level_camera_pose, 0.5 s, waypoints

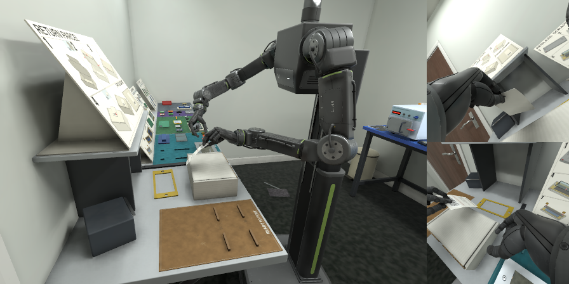R -49 323 966, 47 74 -49, -86 27 -43, 18, tips 13 18 104, 13 60 106, 5 37 63, -8 34 55, -18 33 50. L -23 306 789, -80 56 -21, 54 83 14, 0, tips 12 -35 105, 20 -41 105, 5 -46 105, -9 -34 48, -18 -34 43. Base. Camera 1326, 1 35 94, 100 -2 0
R488581492547574451414527457018t500500500i500500500m500500500r500500500l500500500 L494576447420556479554583514000t500500500i500500500m500500500r500500500l500500500 B500500500

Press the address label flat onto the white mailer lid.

R488581492547574452414527457018 L500578456417553483552585510000t502484494i499502499m499506497r500499499 B501500500
